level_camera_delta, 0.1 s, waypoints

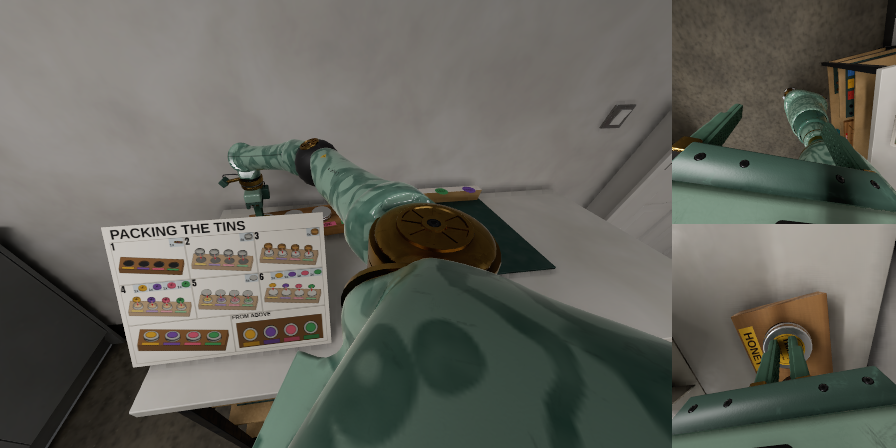R -256 464 609, -1 100 0, -22 0 98, 13. L -393 209 -271, 0 100 0, 34 0 94, 110. Base. Head -70 39. Camera 538, 0 63 78, 100 0 0

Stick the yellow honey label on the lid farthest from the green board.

R502498502500500500500 L501499500 B500500500 E501500
